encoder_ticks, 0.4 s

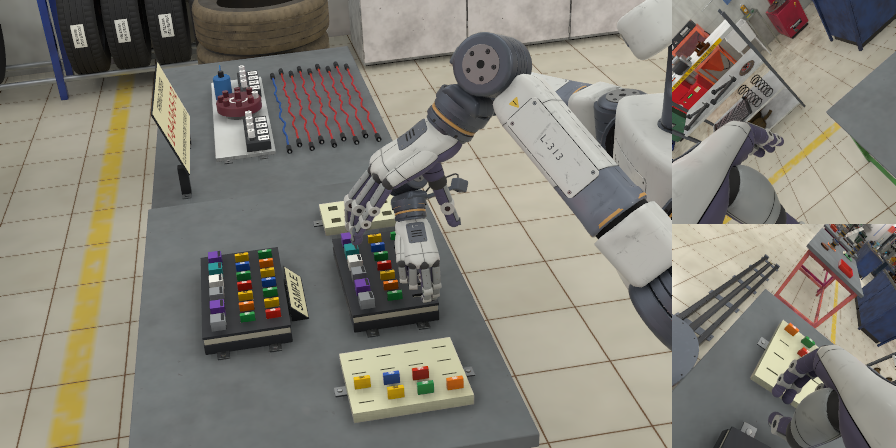R joints 83 61 -98 112 112 -54 -57, 435 -174 944, 0 0 -100, -9 100 0, 15, tips 14 32 124, 23 62 125, 7 62 125, -10 41 66, -22 39 59. L joints 129 57 -82 96 92 -100 39, 501 303 1366, 0 0 -100, -100 0 0, 96, tips 15 12 123, 21 -106 124, 4 -106 125, -13 -107 122, -28 -104 102. Torso joints 731. Base. Camera 563 1287 1922, 2 -87 -49, -100 2 -8
2991,2739,935,3318,3328,1437,1405,15,14,32,124,23,62,125,7,62,125,-10,41,66,-22,39,59,3520,2699,1115,3137,3098,912,2490,96,15,12,123,21,-106,124,4,-106,125,-13,-107,122,-28,-104,102,731,0,0,2048

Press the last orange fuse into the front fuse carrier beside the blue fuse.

3001,2539,911,3342,3186,1525,1660,15,14,32,124,23,62,125,7,62,125,-10,41,66,-22,40,59,3517,2704,1114,3144,3097,915,2492,96,15,12,123,21,-106,124,4,-106,125,-13,-107,122,-28,-104,102,735,0,0,2048
